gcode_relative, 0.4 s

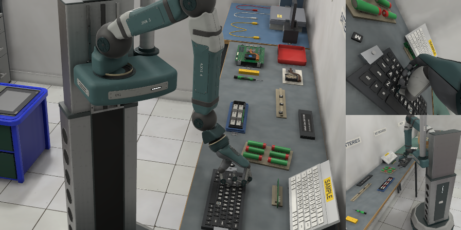R 461 229 11, 24 -19 -95, 62 79 0, 4, tips 18 32 107, 19 59 108, 7 44 68. Base. Camera 1456 -560 922, -77 43 -47, 47 88 4

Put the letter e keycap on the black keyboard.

G91 G1 X0.0 Y0.0 Z0.0 A0.0 B0.0 C0.0 S8.1
M100 (thumb) -0.1 -5.5 1.8
M100 (index) -0.4 5.6 1.4
